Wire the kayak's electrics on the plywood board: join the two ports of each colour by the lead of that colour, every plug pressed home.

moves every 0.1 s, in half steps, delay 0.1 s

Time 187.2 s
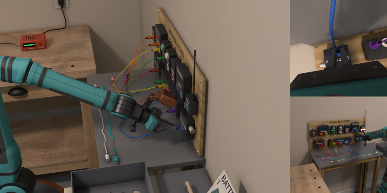C531 R522756611582555514483500599013

R521496505
R520498503
R520500503500500498500
R519500505
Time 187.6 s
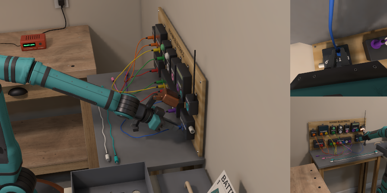C531 R525756612582555514483500599013

R519502505
R515502505500500498500
R512500502
R506500501500500500500
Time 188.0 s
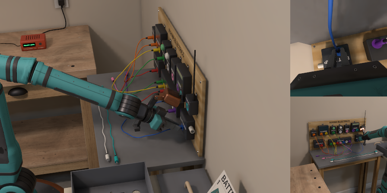C531 R526756612582555514483500599013

R498498500
R496498499500500502500
hold
hold
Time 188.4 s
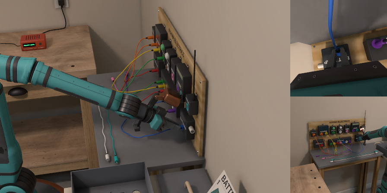C531 R526756612582555515483500598013

hold
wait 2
R498498502500500500510
R498498502500500500509
hold
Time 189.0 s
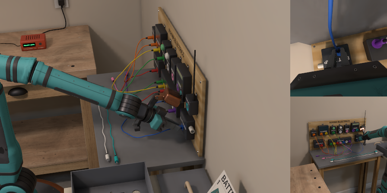C531 R526756612582555515483500598019

hold
R492494499
R485486495
R469478493499502504500
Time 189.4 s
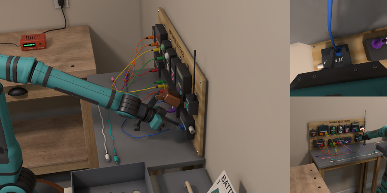C531 R526756612582555515483500598022

R455472491498508510500
R443470489497514516500
R433472485498520522500
R430478481498530526500
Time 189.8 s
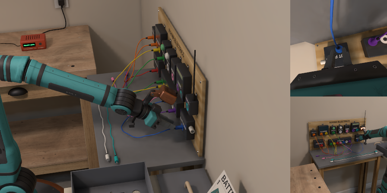C531 R520753611580559512486500599022

R427482476500536528500
R425486474500542528500
R416490468501552531500
R402498464503566533500
